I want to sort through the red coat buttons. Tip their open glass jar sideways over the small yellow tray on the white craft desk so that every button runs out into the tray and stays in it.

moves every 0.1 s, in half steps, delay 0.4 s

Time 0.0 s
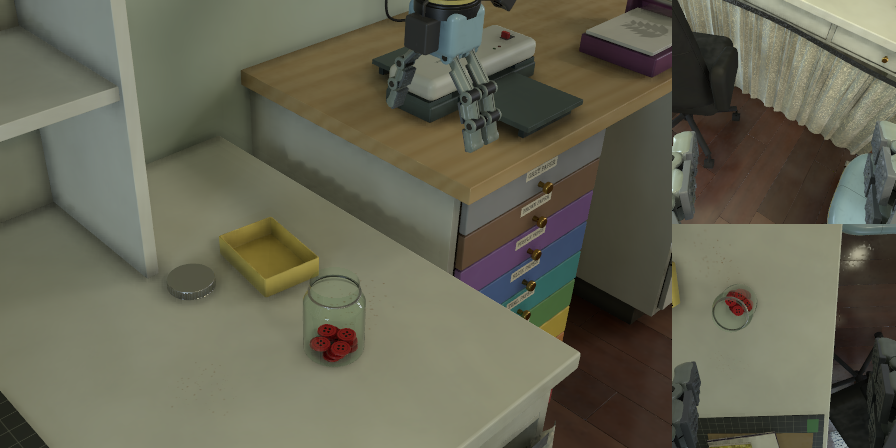C534 R529621475500600500567500426104e550534546 L630656309421551535533487594104e715604354

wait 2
R497504501499494502500
R491510500499486506500
R486516501497476510500e505526507
R480522503498466512500e514540512
R476530503498458517500e517548514
R471534503499448522500e518550512
R467536502502442526500e524556515
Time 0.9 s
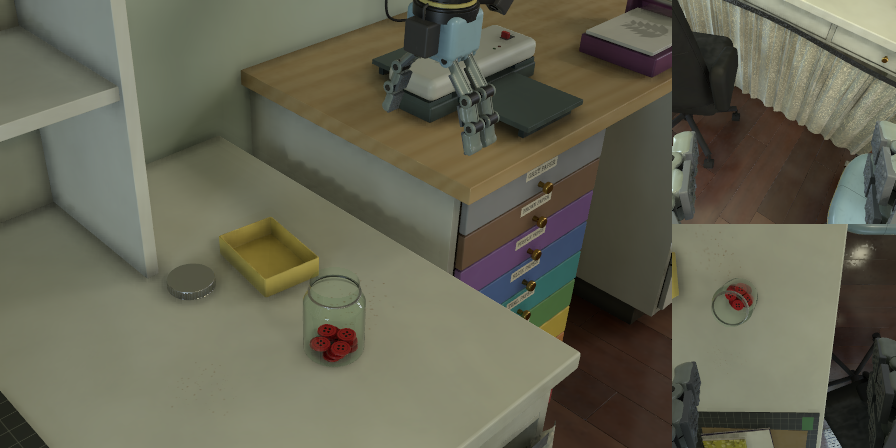C534 R528622475497600499572502431104e550534546 L630656309421551535533487594104e715604354

R466538504507436529500e530562516
R467540507511432534500e535566515
R467538507517430536500e543568517
R469536510520428538500e546570516
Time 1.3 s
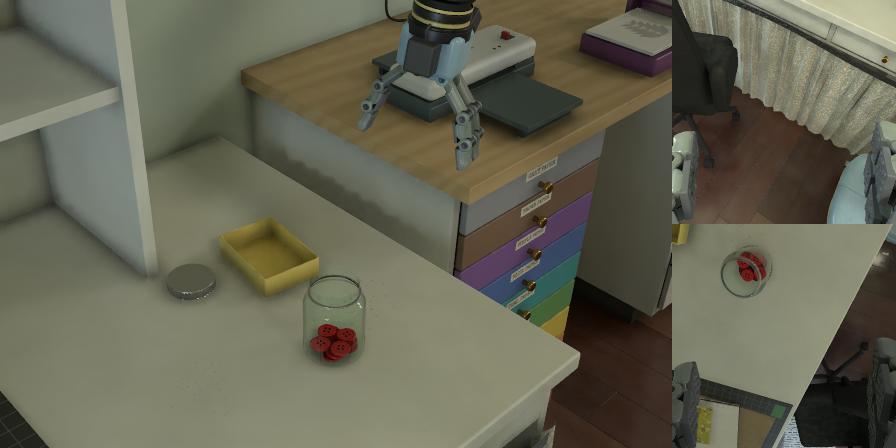C534 R523629476485599495590512458104e553543549 L630656309421551535533487594104e715604354

R473534512526428539500e552570513
R476530514533428539500e556570510
R480528516540432540500
R486524517544436540500
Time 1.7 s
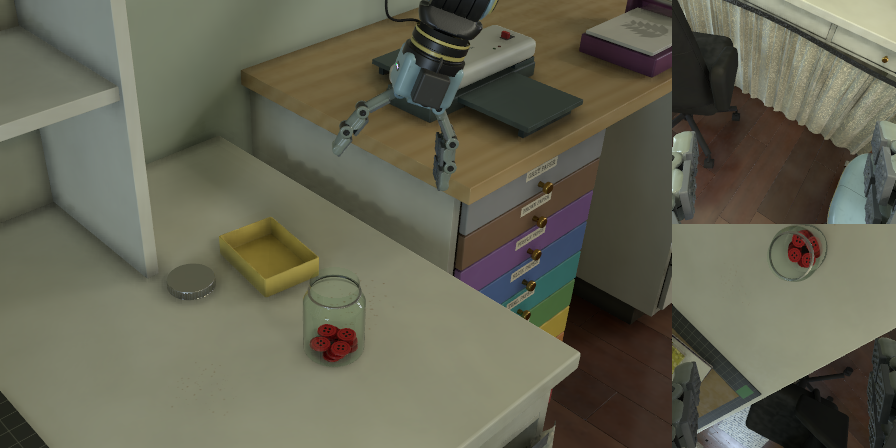C534 R516637477465594492593535507104e560556552 L630656309421551535533487594104e715604354

R492518519546440537500
R497514519548446533500
R501512519549452531500
R505508516548458529500
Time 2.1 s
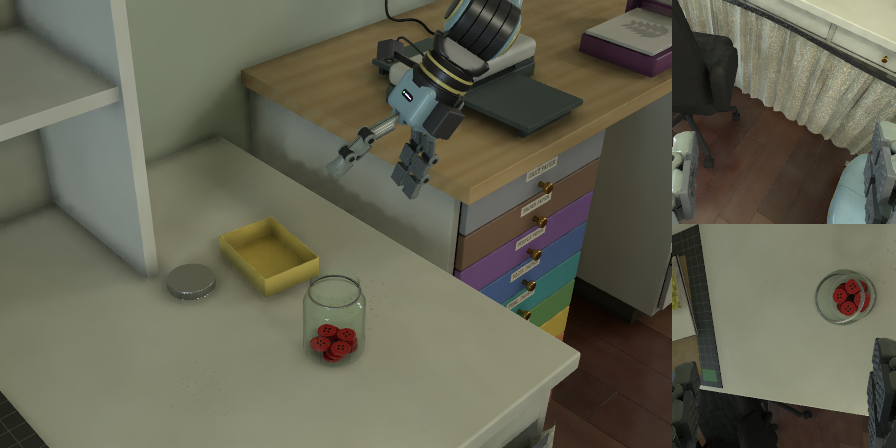C534 R511643480445583492564548560104e572570554 L630656309421551535533487594104e715604354

R507506515544464524500
R507504513540470519500
R506502510533478516500
R505502507526484512500
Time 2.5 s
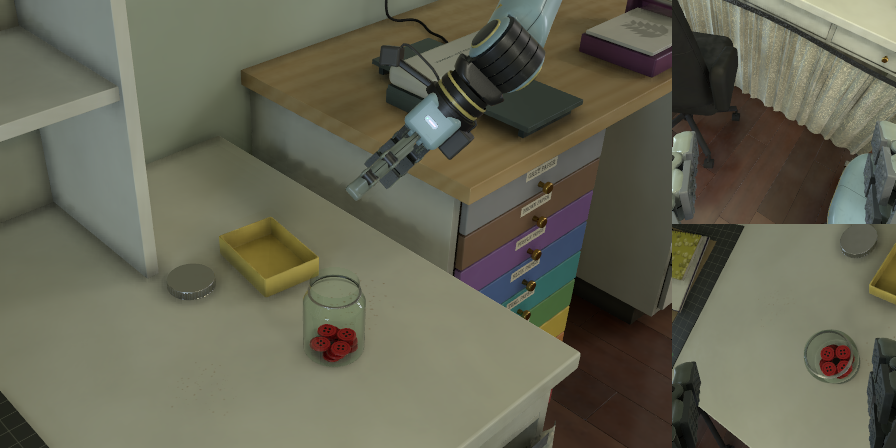C534 R510646484430571495524531592104e584581555 L630656309421551535533487594104e715604354

R504502505519490508500
R504500502510494503500
hold
hold
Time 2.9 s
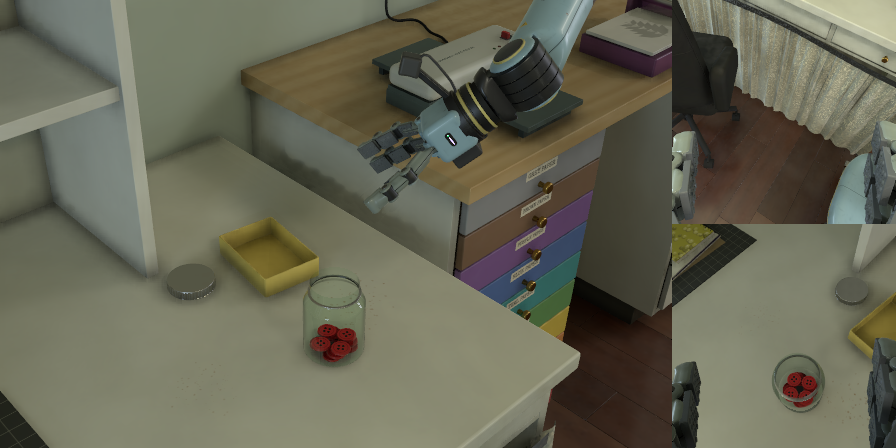C534 R511647486422562498502506600104e594587554 L630656309421551535533487594104e715604354

hold
R500506500e500506500 L502504501e502506501
R500516500e500518500 L502516501e502518501
R500532500e500532500 L500532500e500532500
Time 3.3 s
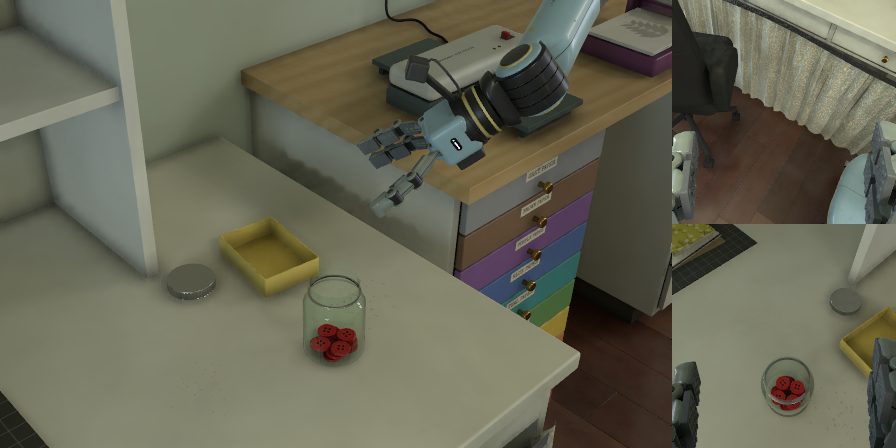C534 R512647487420560498498500600104e596588553 L630656309421551535533487594104e715604354

R500544500e504544497 L500544500e497542501
R500554500e510554494 L500554500e493546501
R502550501e506550497 L500550500e496544500
R502544501e502544501 L500544500e500544500
R500542500e500542500 L500542500e500544500
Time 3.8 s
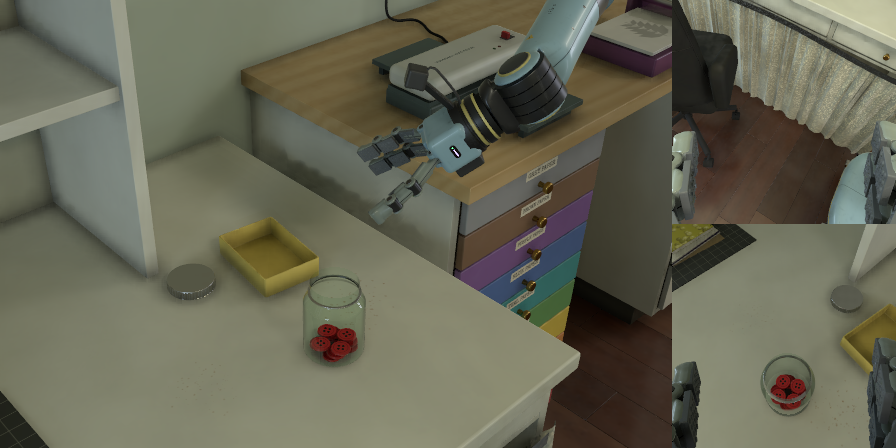C534 R512651487420560498498500600104e597592553 L631660309421551535533487594104e715607354

R500540500e499540502 L500540500e502542501
R500542500e500542500 L500542500e500542500
R500540500e499540502 L500540500e502542501
R499540502e499540502 L500540500e502542501
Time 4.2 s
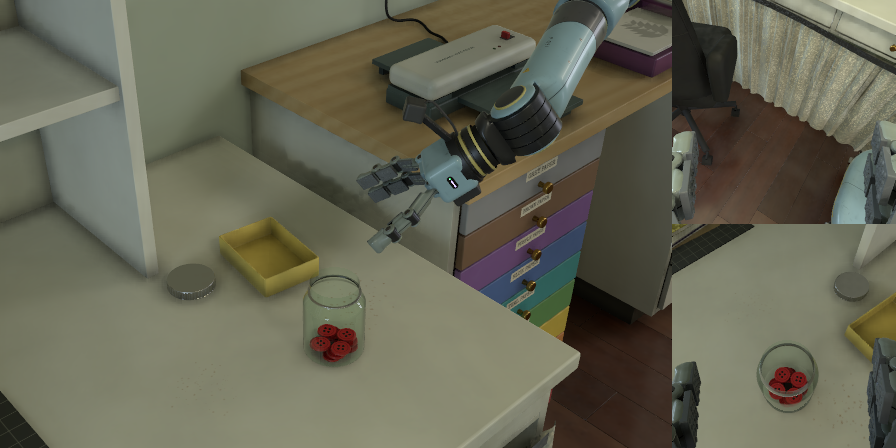C534 R512661487420560498498500600104e598602552 L631670309421551535533487594104e714616354

R500540500e499540502 L500540500e502542501
R502542501e499542502 L500542500e502542501
R502536501e493536505 L500536500e505542498
R500522500e488524509 L500522500e510534499
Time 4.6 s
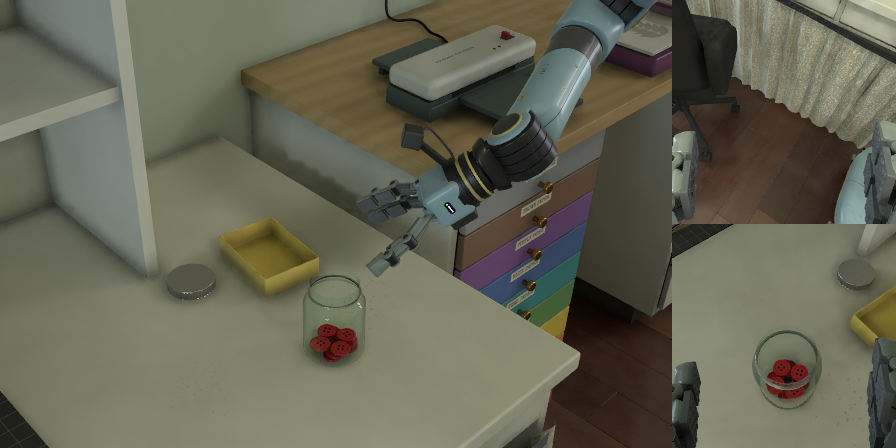C534 R512671487420560499498500600104e598611552 L631679309421551535533487594104e714625354

hold
hold
hold
hold
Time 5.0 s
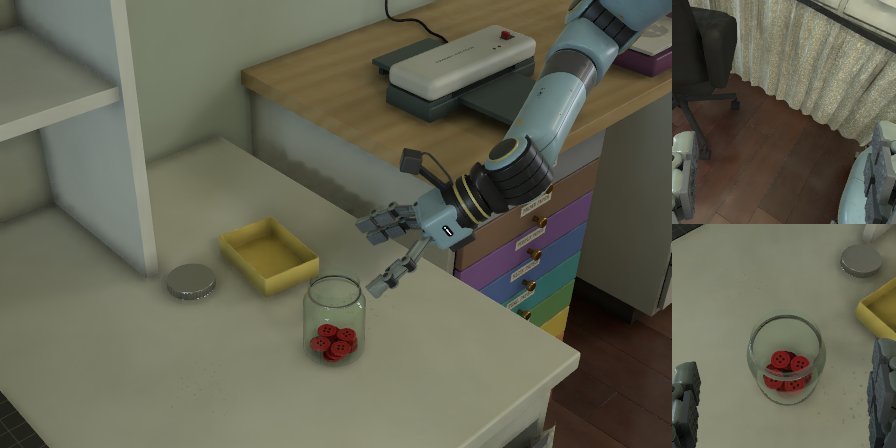C534 R512679487420560498498500600104e597619553 L630688309421551535533487594104e715634354

hold
R493516501
R484536500
R474558502
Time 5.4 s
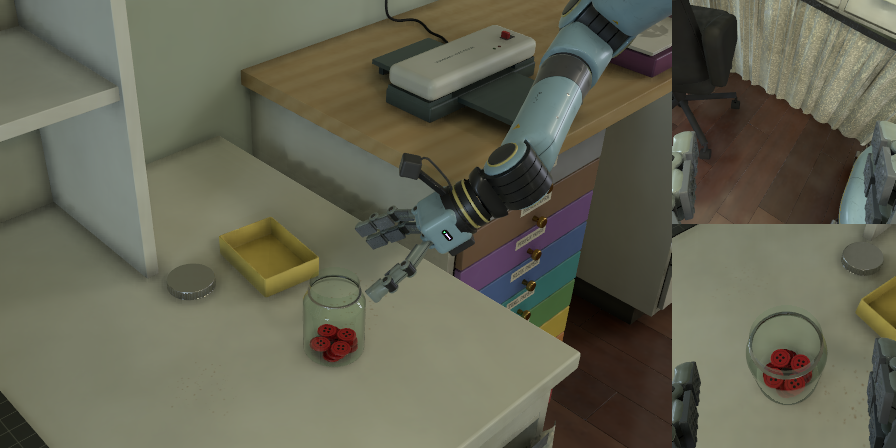C534 R512680487420560499498500600104e596620553 L631689309421551535533487594104e716636353

R470572502499500502500
R467578502
R468578501
R473566499
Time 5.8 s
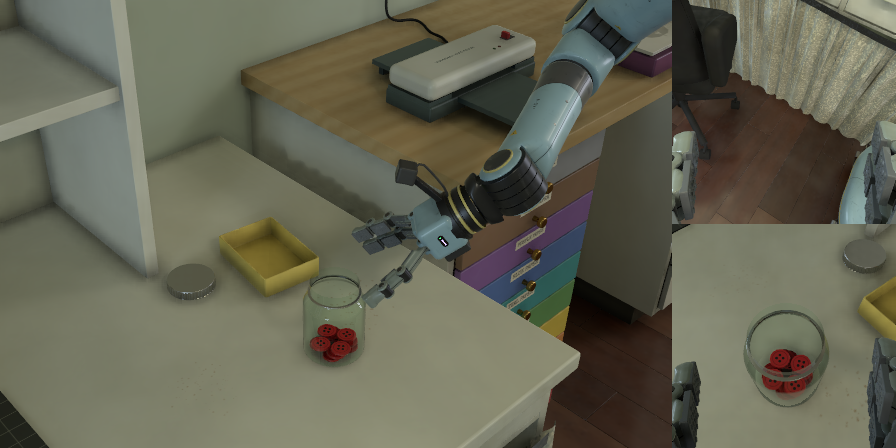C534 R510683487420561499498500600104e598623551 L630689309421551535533487594104e715636353

R479554500
R487536500
R491522500
hold
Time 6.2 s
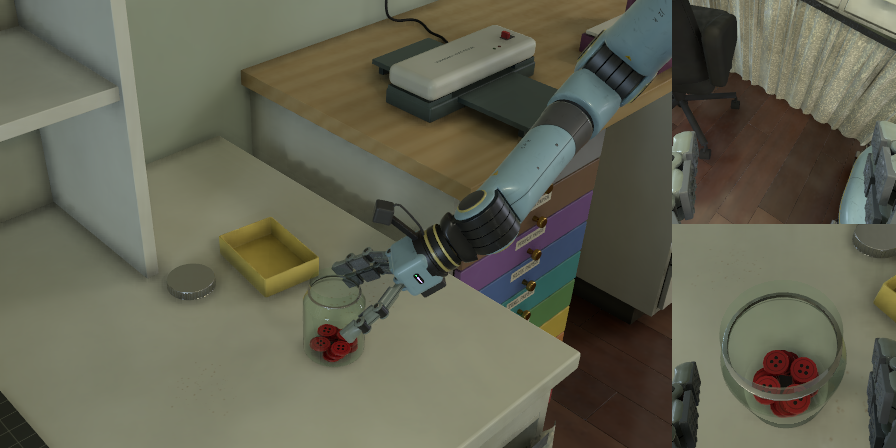C534 R503699487420560498498500600104e601634540 L630689309421551535533487594104e715636353

R499502502
hold
hold
R500500500500500500464
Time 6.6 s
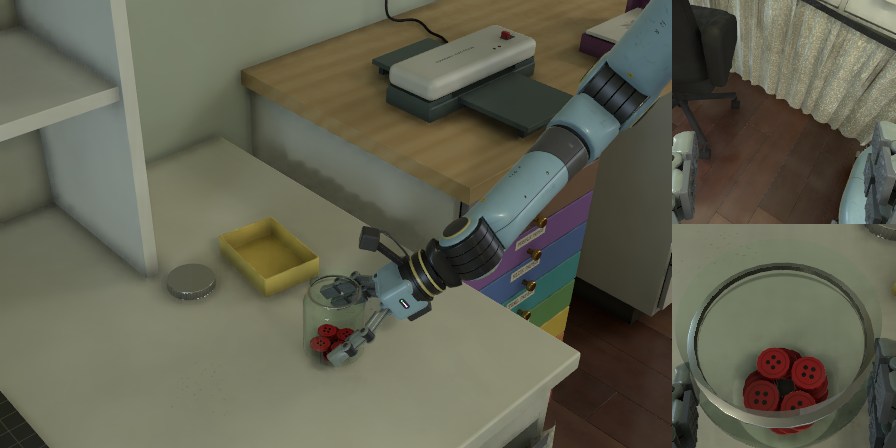C534 R500707487420560498498500600104e601638534 L630689309421551535533487594104e715636353

hold
hold
hold
hold
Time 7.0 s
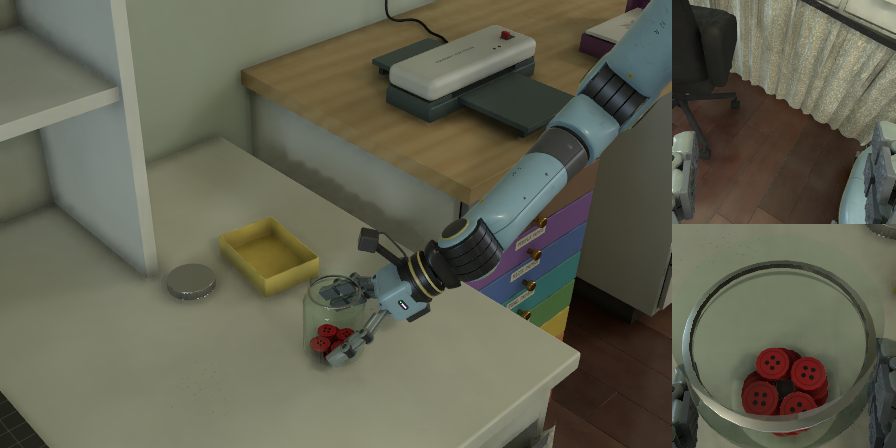C534 R500708487420560498498500600104e601638534 L630689309421551535533487594104e715636353

hold
R499498502
R499486502
R496472503500502500500
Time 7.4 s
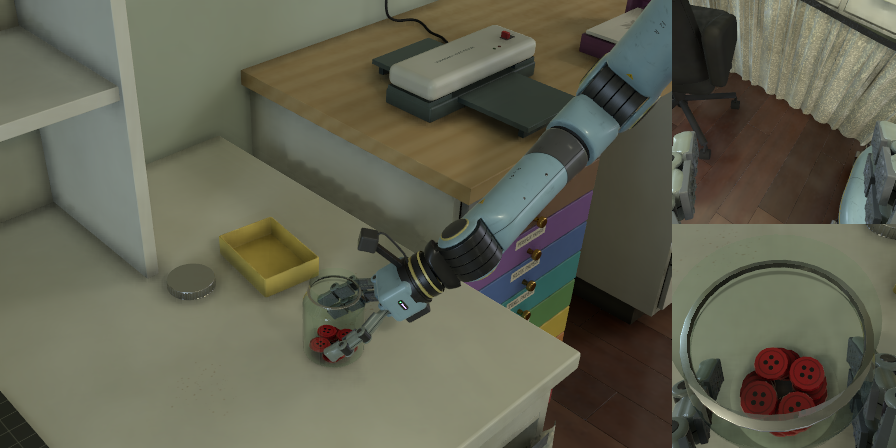C534 R500708487420560498498500600083e601638534 L630689309421551535533487594104e715636353

R484450512500506500500
R470434525500512500500
R447440542500516500500
R430456557502518501500
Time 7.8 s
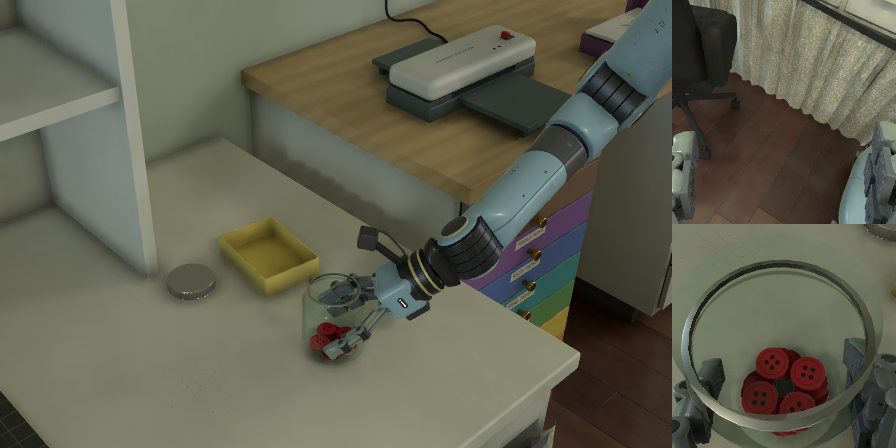C534 R499706487420560499498500600083e600638535 L630689309421551535533487594104e715636353

R418474567502520501500
R415484568502520501500
R418490567499518502500
R418494567499518502500
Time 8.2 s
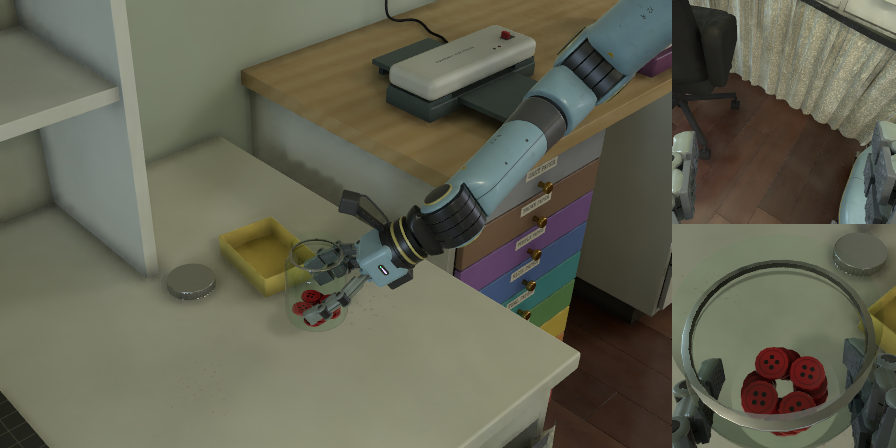C534 R492695494421560506507501600083e593632541 L630689309421551535533487594104e715636353

R421496566502518501500
R428498561502518501500
R446498545502514501500
R466498529500508500500
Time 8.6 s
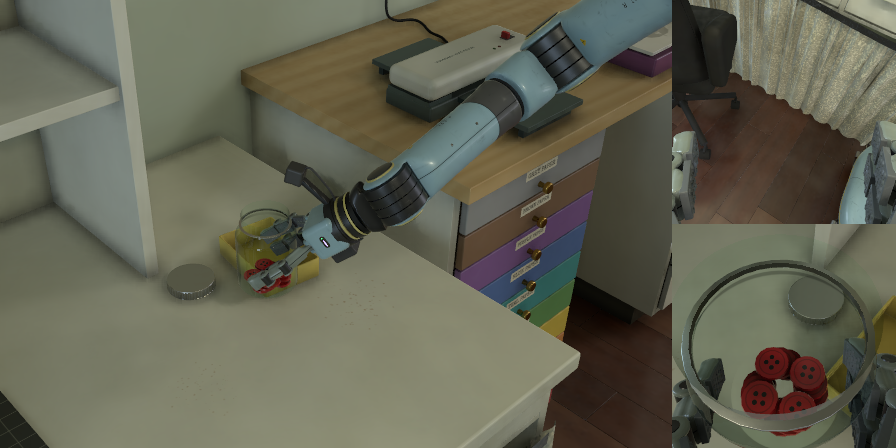C534 R474692508422560516521501598083e581627540 L630689309421551535533487594104e715636353

R485498515
hold
hold
hold
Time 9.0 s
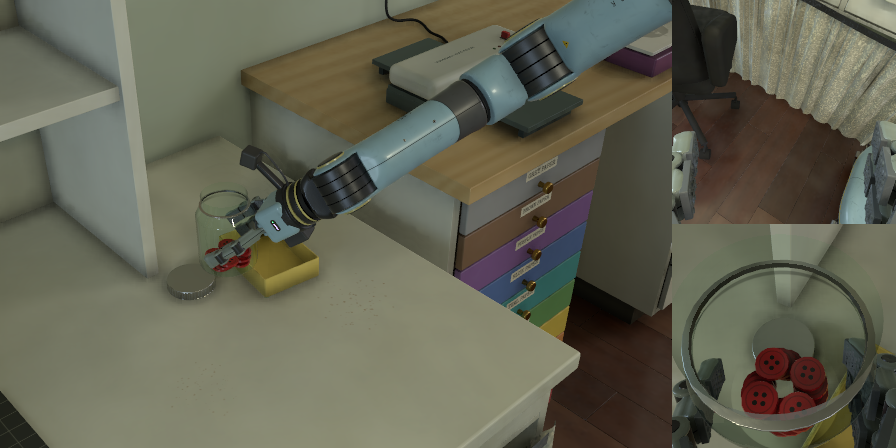C534 R460693519424560525531500595083e572627534 L630689309421551535533487594104e715636353

R501498498
hold
hold
R501498498
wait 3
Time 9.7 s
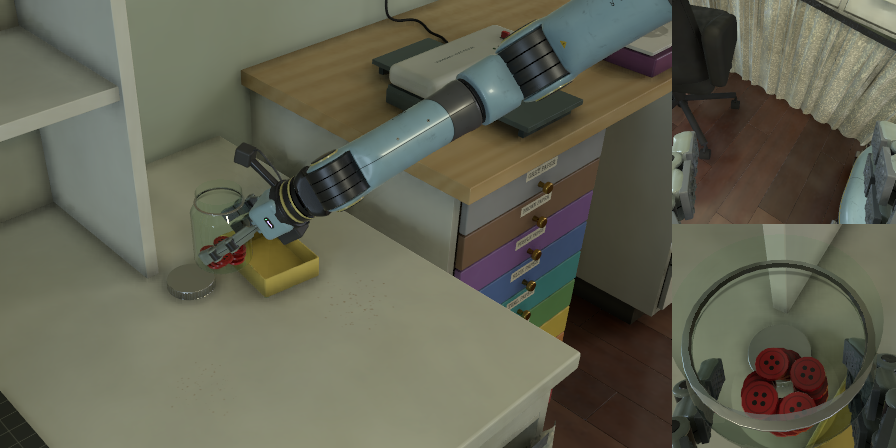C534 R459693520424560525532500595083e570627533 L630689309421551535533487594104e715636353

R500496500495506504500
R497496501490510510500
R495498502480518516500
R492500502470526522500
R489500503462530527500
R489498503459532530500
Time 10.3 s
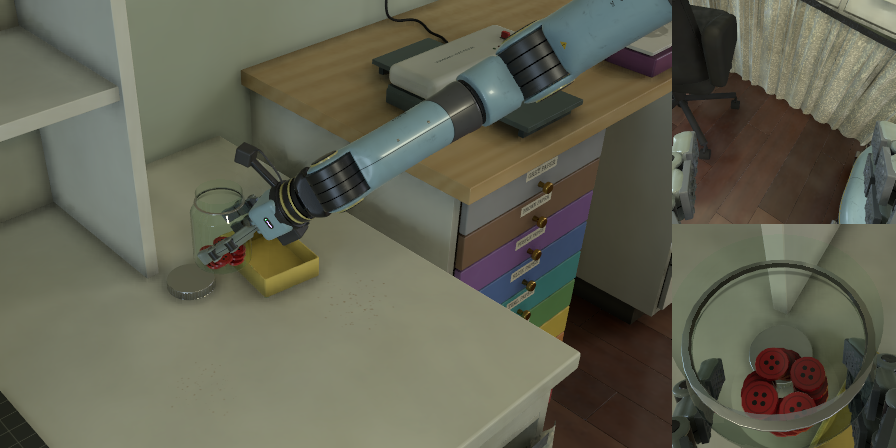C534 R459693520424559526534503594083e571627532 L630689309421551535533487594104e715636353

R491498504456530531500
R492498502455530532500
R492496502455528532500
R494496503453528531500
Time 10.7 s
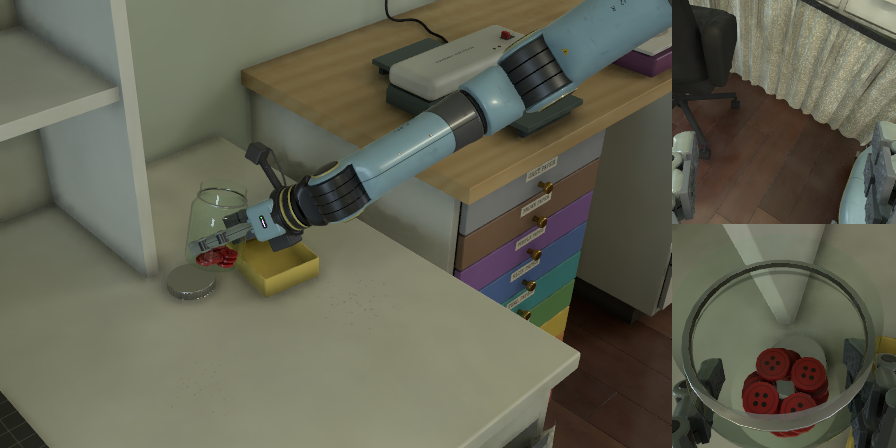C534 R456693521420553528548530582083e571629530 L630689309421551535533487594104e715636353

R494498506452526533500
R494496506451524535500
R497494505452522533500
R499492506452520533500
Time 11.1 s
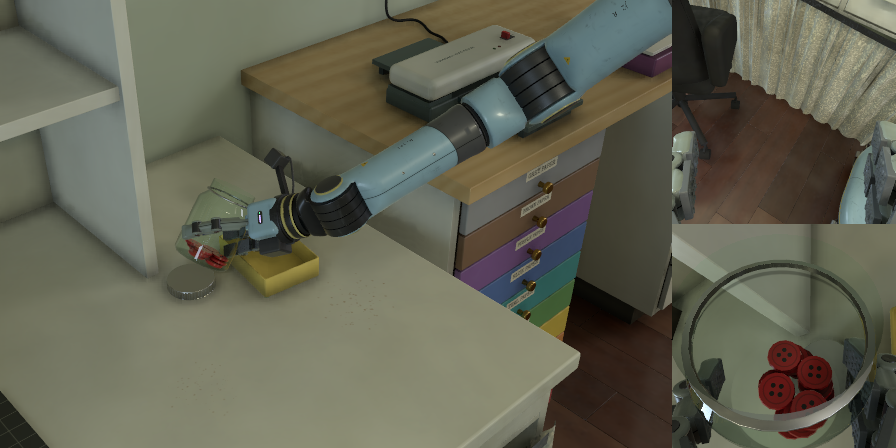C534 R454693521415543529552565556083e571631526 L630689309421551535533487594104e715636353

R499492506453518531500
R500494504456516531500
R500496504461514526500
R503498504464510524500
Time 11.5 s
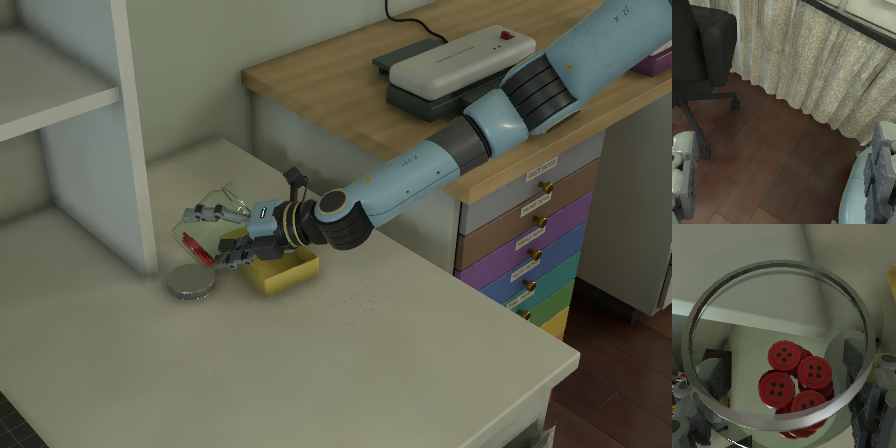C534 R453692522411534531542588525083e572633523 L630689309421551535533487594104e715636353

R502496505468508521500
R502498505472506519500
R502494505476506514500
R506494506480504512500
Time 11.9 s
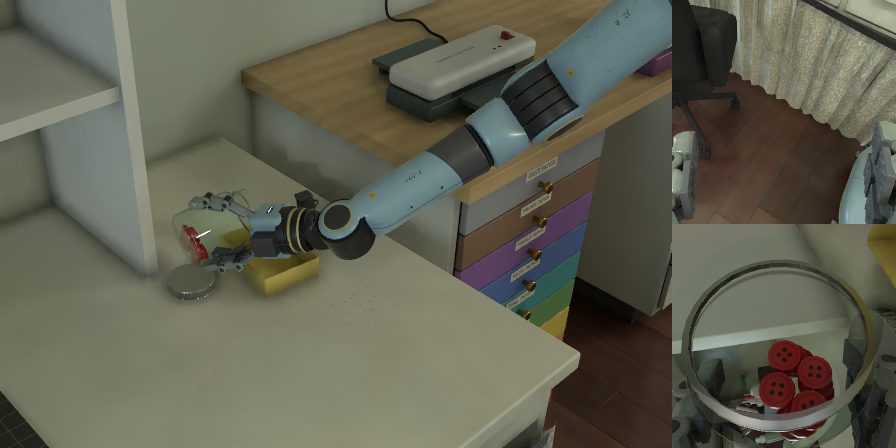C534 R453691524408523532520597488083e571635520 L630689309421551535533487594104e715636353

R505492507483504511500
R505494507484504512500
R503496506484502512500
R506496506485502510500
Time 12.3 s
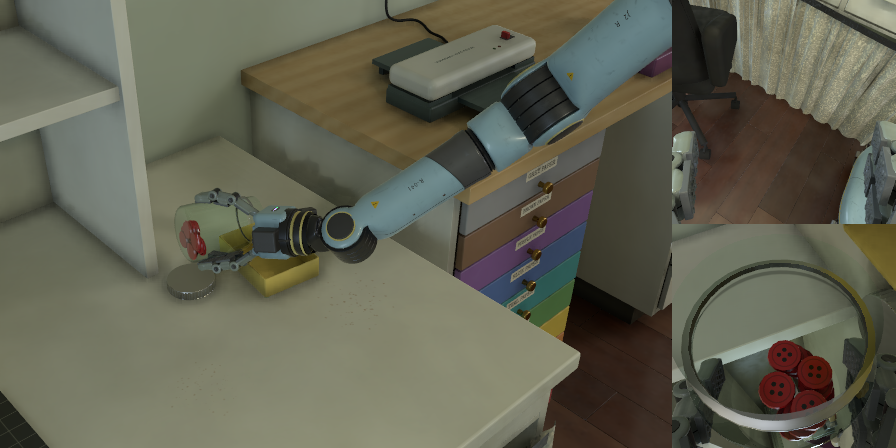C534 R453691525407518532507594468083e571635518 L630689309421551535533487594104e715636353

R505496507485502510500
R505494507485502510500
R505494507485502510500
R507492508485502510500
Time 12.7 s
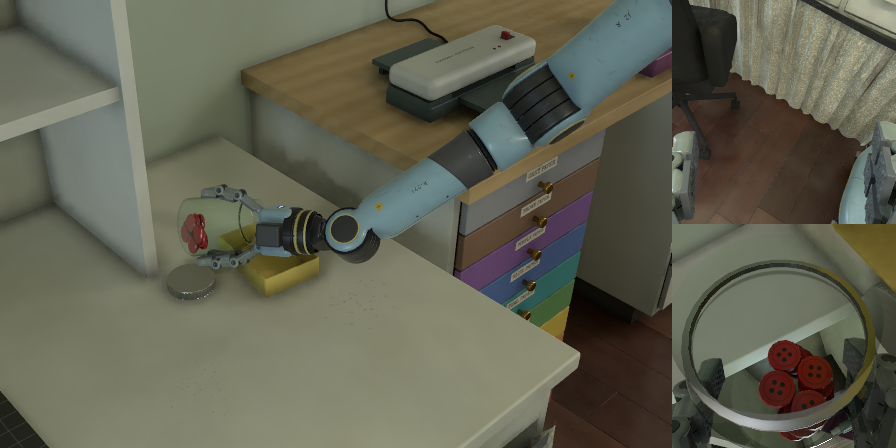C534 R454690526406514532499590457083e572636518 L630689309421551535533487594104e715636353

R508488511485502510500
R509486509485502510500
R507484508485502510500
R507484508485502510500
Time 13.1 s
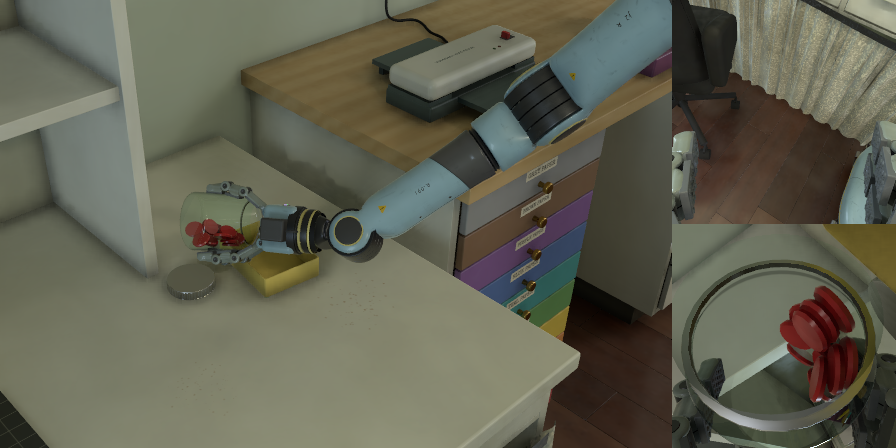C534 R455689527406511532492584447083e573636519 L630689309421551535533487594104e715636353

R509484509485502510500
R509482509485500510500
R510484510484500509500
R509484509483500511500
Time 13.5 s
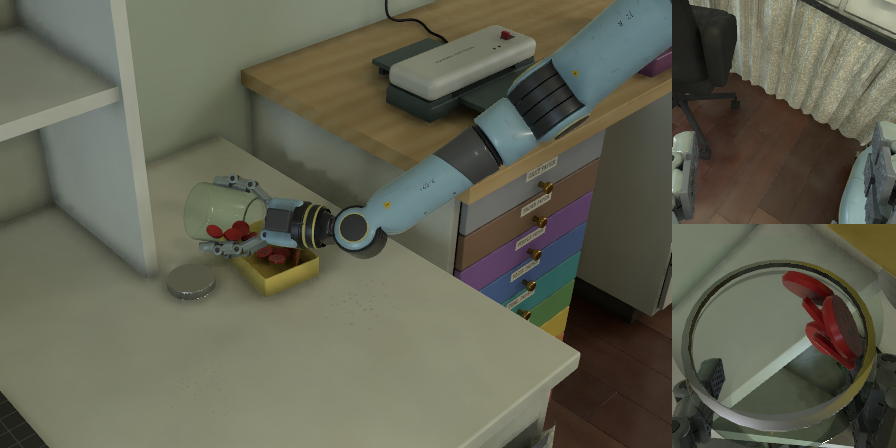C534 R457687529406507532485577438083e574635522 L630689309421551535533487594104e715636353

R510484510482502513500
R509482512482502513500
R511484513479500514500
R514484512479500514500
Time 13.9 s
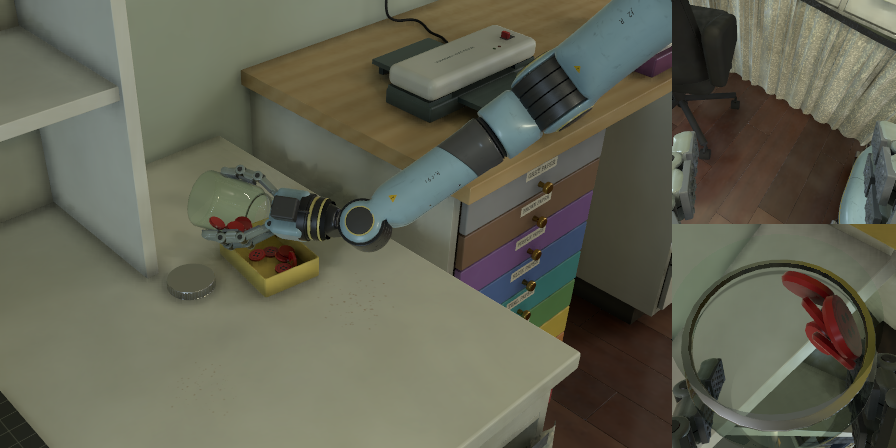C534 R459684531405505532480568430083e576634526 L630689309421551535533487594104e715636353

R512488511480500512500
R510492510483500511500
R508494507486500508500
R506496506493500505500
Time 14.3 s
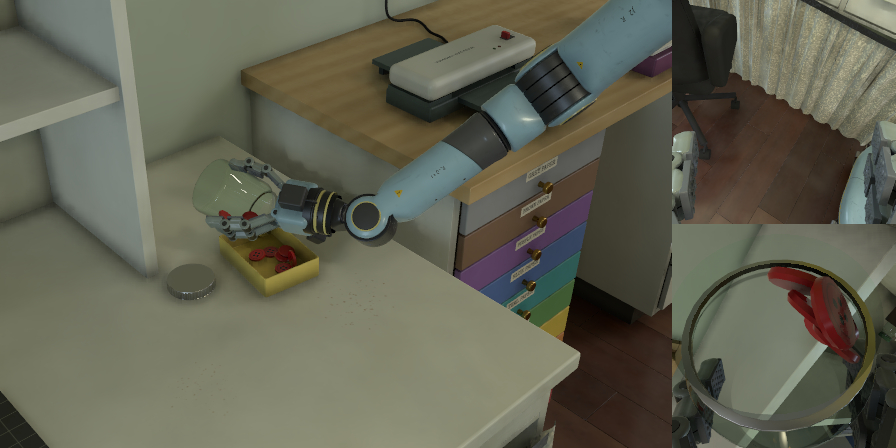C534 R461681534405500532473555421083e578634529 L630689309421551535533487594104e715636353

R504498502496500503500
hold
R500498500
hold
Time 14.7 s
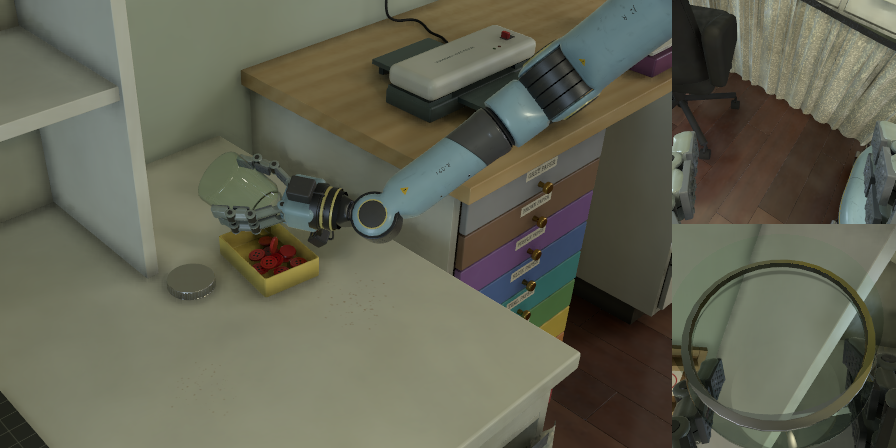C534 R463679535405498532470543415083e579633531 L630689309421551535533487594104e715636353

R500498500
R501498498507498495500
R501498498515498490500
R501496498530496482500
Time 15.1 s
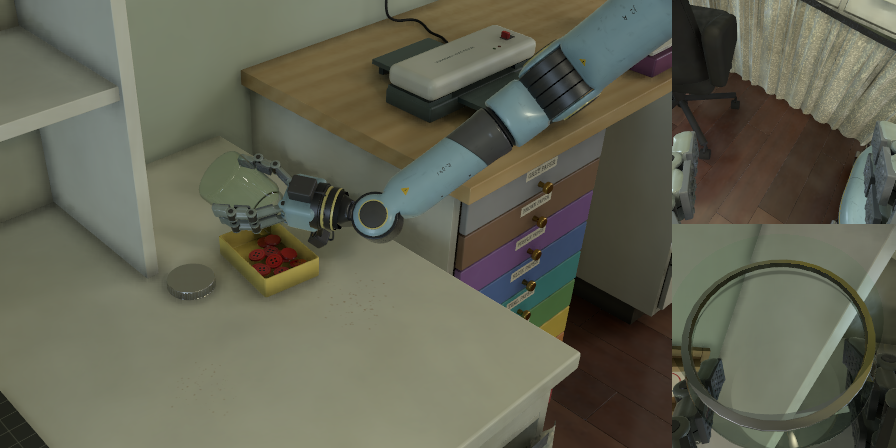C534 R463679536405497532470542414083e579633531 L630689309421551535533487594104e715636353

R502496496544494474500
R507494492557490467500
R509496487564486462500
R514496483569484462500
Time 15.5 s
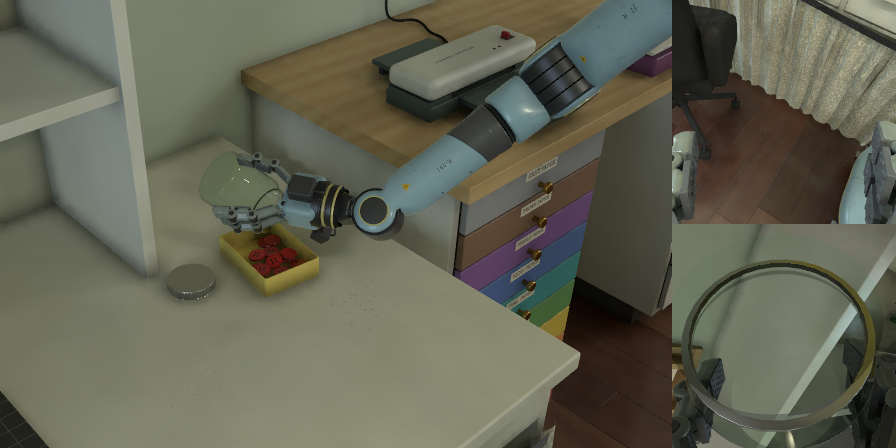C534 R463679535405500531473550418083e580632533 L630689309421551535533487594104e715636353

R516496479569482465500
R519498474569478465500
R521498470568476467500
R524500468568472467500
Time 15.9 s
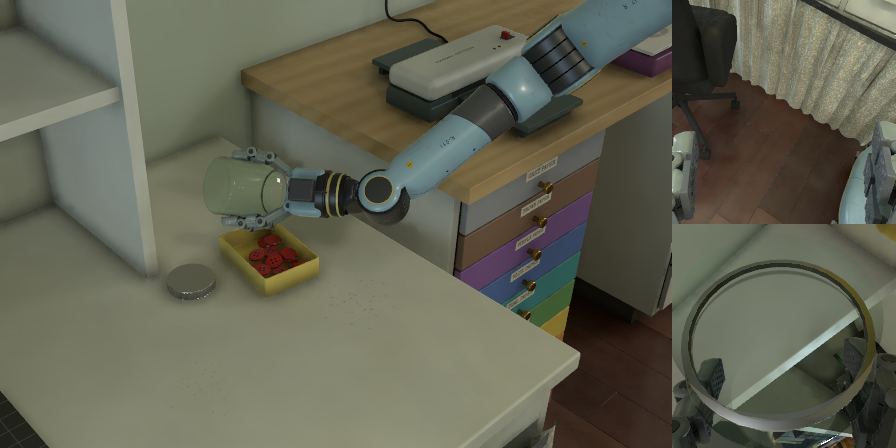C534 R464679533404512526495584445083e581627540 L630689309421551535533487594104e715636353

R527500463567470468500
R530502457566468470500
R534504455566466470500
R536508451565464472500
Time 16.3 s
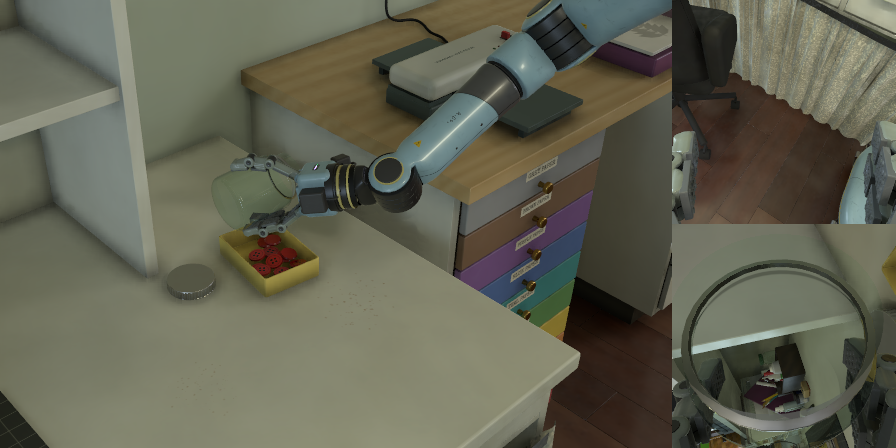C534 R468679529405523521520597487083e582621547 L630689309421551535533487594104e715636353

R539510449565462474500
R542512443564458475500
R544516440564456475500
R549522436563454477500
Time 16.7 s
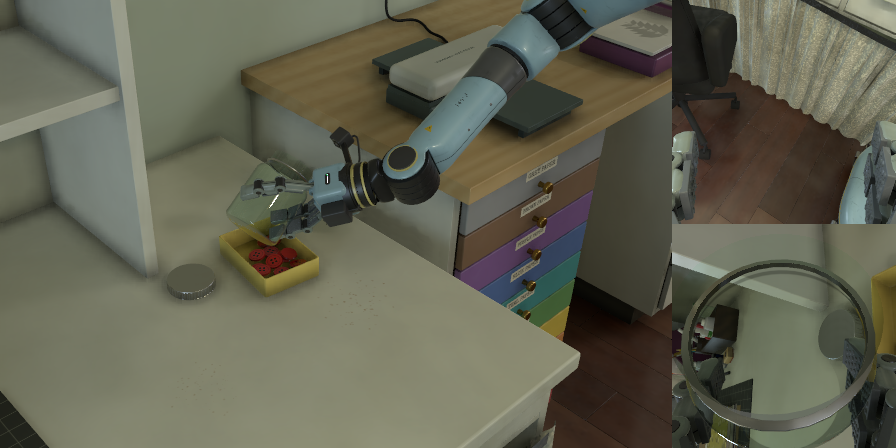C534 R475680519408537513539580545083e581616551 L630689309421551535533487594104e715636353

R551530432559452480500
R555542428555452482500
R555556428550454484500
R548570437533468490500
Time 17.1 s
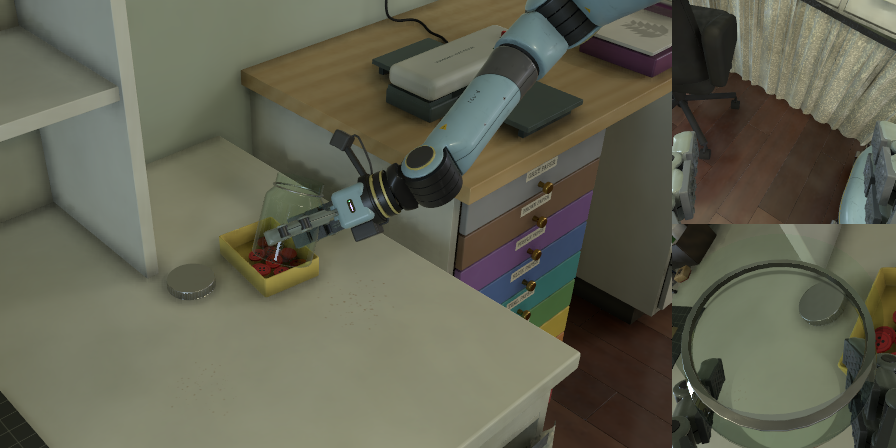C534 R484683507413549506530543585083e583615553 L630689309421551535533487594104e715636353

R538576452515484494500
R523568471
R511550488
R504530497500500500500
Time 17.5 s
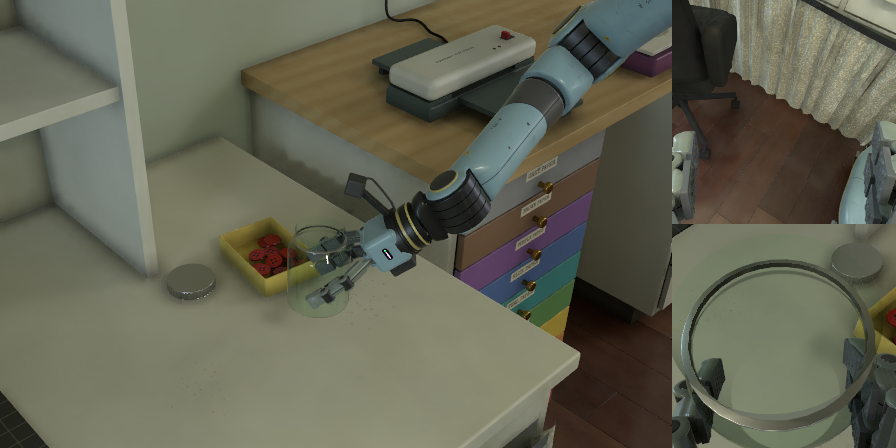C534 R495694492419559499502504600083e592626547 L630689309421551535533487594104e715636353

R502516501
hold
R502500501
R502500501
